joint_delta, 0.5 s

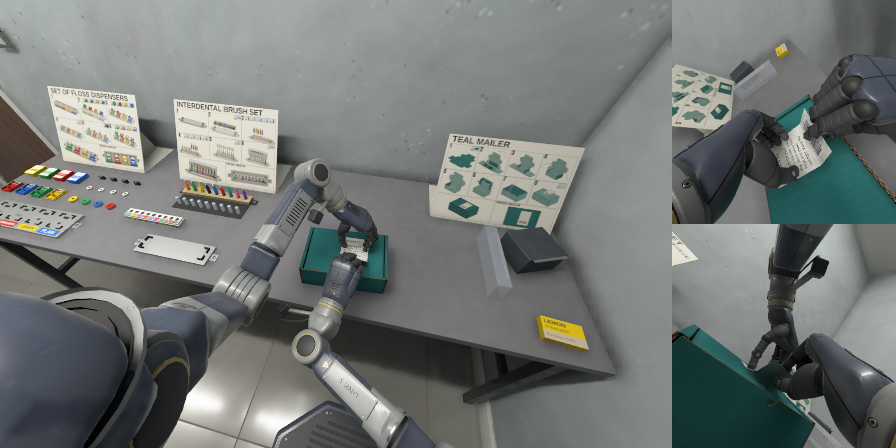R joints -60 17 -5 64 -102 -75 96, 479 96 107, 87 -20 -45, 46 3 89, 0, tips 15 39 125, 17 53 125, 6 45 63, -10 43 56, -22 42 51. L joints 15 45 -25 64 56 -96 -65, 535 100 95, -8 -2 -100, -13 99 -1, 42, tips 15 -18 125, 21 -75 126, 3 -74 125, -13 -77 122, -28 -79 109. Torso joints 582. Base. Camera 106 24 662, 64 20 -74, 30 -96 0

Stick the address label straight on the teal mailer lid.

R503501501512503506487514t501487499i499511500m500499509r500498505l500497506 L499494497488497506493504t499499500i500498500m500492502l500500500 B500500500
